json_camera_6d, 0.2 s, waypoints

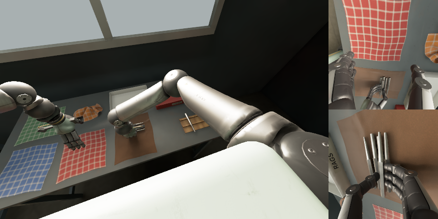R -224 142 748, -12 25 96, 25 94 -21, 9, tips 0 -16 145, 23 11 147, 0 10 146, -23 9 146. L -460 130 594, -1 58 81, -31 -77 55, 126, tips 0 76 145, 23 -74 147, 0 -74 147, -23 -74 147. Base. Head -18 54. Camera 1545, 0 -59 -81
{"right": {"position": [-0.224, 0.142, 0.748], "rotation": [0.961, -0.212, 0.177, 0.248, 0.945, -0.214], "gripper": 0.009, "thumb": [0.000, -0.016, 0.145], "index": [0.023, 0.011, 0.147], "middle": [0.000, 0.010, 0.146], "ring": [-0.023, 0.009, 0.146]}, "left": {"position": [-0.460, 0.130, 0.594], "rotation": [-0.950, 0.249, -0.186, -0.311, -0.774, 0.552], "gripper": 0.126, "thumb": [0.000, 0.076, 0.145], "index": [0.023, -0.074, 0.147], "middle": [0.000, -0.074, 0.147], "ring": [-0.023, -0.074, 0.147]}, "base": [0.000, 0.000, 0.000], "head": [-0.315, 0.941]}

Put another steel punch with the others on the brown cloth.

{"right": {"position": [-0.224, 0.141, 0.749], "rotation": [0.961, -0.211, 0.179, 0.247, 0.945, -0.214], "gripper": 0.000, "thumb": [0.000, -0.017, 0.145], "index": [0.023, 0.011, 0.148], "middle": [0.000, 0.011, 0.146], "ring": [-0.023, 0.010, 0.146]}, "left": {"position": [-0.460, 0.130, 0.594], "rotation": [-0.950, 0.249, -0.186, -0.311, -0.774, 0.552], "gripper": 0.126, "thumb": [0.000, 0.076, 0.145], "index": [0.023, -0.074, 0.147], "middle": [0.000, -0.074, 0.147], "ring": [-0.023, -0.074, 0.147]}, "base": [0.000, 0.000, 0.000], "head": [-0.316, 0.941]}
